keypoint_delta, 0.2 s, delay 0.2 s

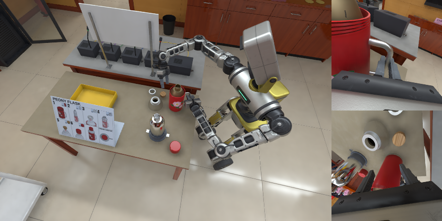R 15 910 801, 14 88 -45, 43 36 83, 70. L 197 978 746, -17 34 93, 98 0 18, 12. Base. Camera 1089, 2 85 53, 100 -2 0

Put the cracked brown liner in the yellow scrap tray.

R538456493478485488550459433 L500500500488500498511500502 B500500500
